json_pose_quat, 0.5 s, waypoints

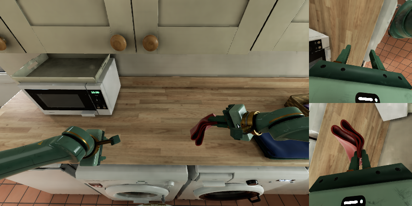R 399 -227 1174, 55 47 -69, 52 45 73, 10. L 327 206 1085, 37 0 -93, -93 0 -37, 57. Base. Head 0 46. Camera 99 1 1583, 70 0 -72, 0 -100 0
{"right": {"position": [0.399, -0.227, 1.174], "rotation": [0.166, 0.381, 0.836, 0.359], "gripper": 0.010}, "left": {"position": [0.327, 0.206, 1.085], "rotation": [0.134, -0.695, 0.693, -0.134], "gripper": 0.057}, "base": [0.000, 0.000, 0.000], "head": [0.001, 0.799]}

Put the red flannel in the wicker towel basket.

{"right": {"position": [0.399, -0.228, 1.174], "rotation": [0.165, 0.380, 0.837, 0.358], "gripper": 0.005}, "left": {"position": [0.327, 0.205, 1.085], "rotation": [0.135, -0.695, 0.693, -0.134]}, "base": [-0.001, -0.053, 0.000]}
